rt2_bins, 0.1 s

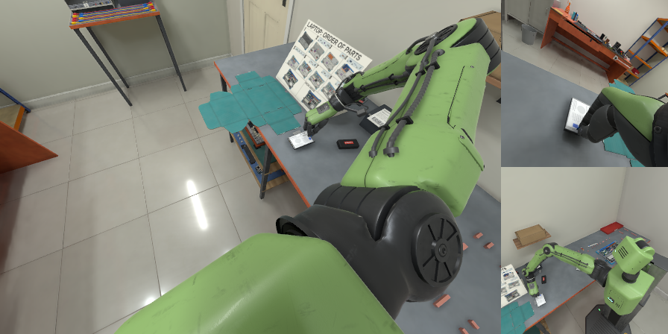R 390 -510 41, 0 0 -100, 41 91 0, 0, tips 14 41 124, 17 51 125, 6 44 67, -10 40 59. Base. Camera 108 -37 587, 44 -27 -86, -53 -85 0

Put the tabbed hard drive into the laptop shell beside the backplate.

0 128 128 136 128 128 128 255 128 128 128 128 128 128 128 128 128 128 128 128 128 128 128
